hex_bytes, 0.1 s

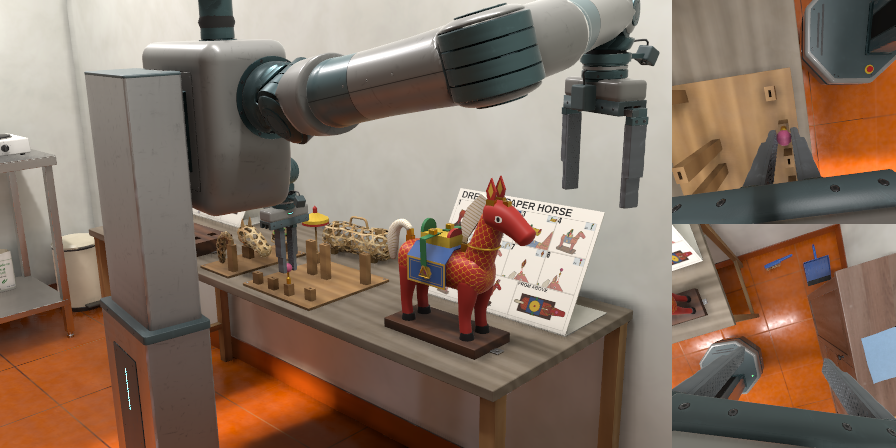R 386 254 1087, 0 100 0, 31 0 -95, 128. L -151 619 1872, 1 100 0, -74 0 -67, 23. Base. Camera 1427, -1 26 97, 100 4 0

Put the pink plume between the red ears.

80080080080080080000080B806781800800800D82800800800
